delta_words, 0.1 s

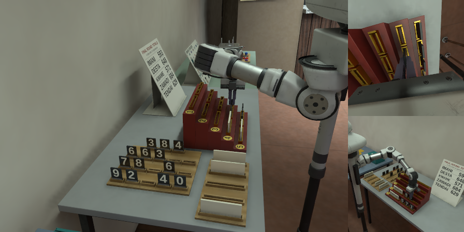R 255 552 1308, 0 100 0, 97 0 -23, 5. Base. Camera 664, -2 43 90, 100 4 0

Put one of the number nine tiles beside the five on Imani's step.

R down 7 open 12 B500500500
